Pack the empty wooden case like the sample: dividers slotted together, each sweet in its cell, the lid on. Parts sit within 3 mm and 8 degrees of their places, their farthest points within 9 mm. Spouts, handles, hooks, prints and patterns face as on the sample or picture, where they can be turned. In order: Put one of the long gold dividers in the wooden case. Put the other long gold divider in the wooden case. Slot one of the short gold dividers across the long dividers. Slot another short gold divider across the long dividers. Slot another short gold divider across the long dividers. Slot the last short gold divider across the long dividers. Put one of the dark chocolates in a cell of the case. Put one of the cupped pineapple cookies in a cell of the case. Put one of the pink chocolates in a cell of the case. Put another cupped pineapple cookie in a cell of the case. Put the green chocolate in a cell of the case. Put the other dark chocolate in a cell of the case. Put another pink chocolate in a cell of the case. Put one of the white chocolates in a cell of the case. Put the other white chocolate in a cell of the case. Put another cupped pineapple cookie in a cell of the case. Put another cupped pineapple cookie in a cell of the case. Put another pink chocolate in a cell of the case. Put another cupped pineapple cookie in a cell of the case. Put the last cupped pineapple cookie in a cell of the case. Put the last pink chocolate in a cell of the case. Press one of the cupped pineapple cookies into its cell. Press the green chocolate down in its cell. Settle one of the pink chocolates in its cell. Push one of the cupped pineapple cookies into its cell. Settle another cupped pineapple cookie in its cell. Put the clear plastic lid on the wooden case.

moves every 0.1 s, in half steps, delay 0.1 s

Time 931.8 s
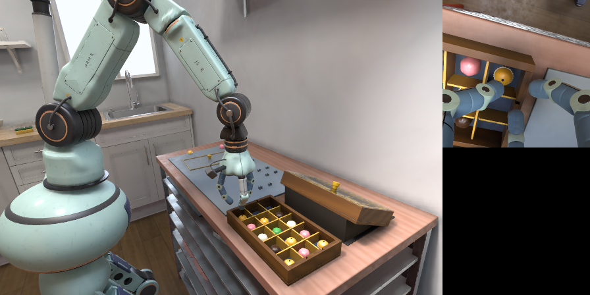C519 R509591400500600500477500597031t500477646i521512647m480512647e455460413

R464498598
R461500600
R461500600502496502500
R461498600
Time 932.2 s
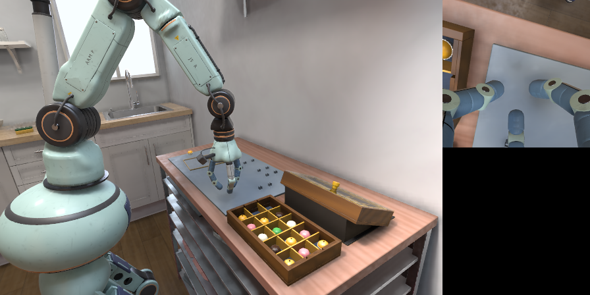C519 R502591419500600499476501597031t500477646i520512647m480512647e451457421

R461500602500496500500
R461500600
R463500600502498500500
R463500602502496500500
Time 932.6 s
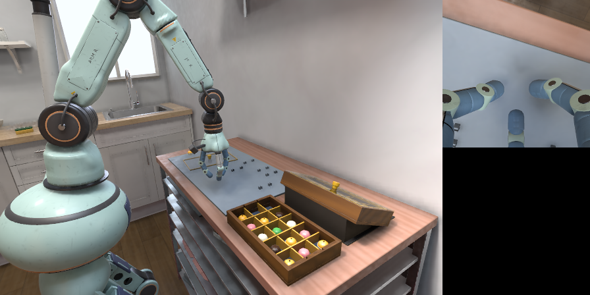C519 R493591441500600499473501596031t500477646i520512647m480512647e447455430

R463500600
R461500602502498500500
R461500600502496500500
R464502598
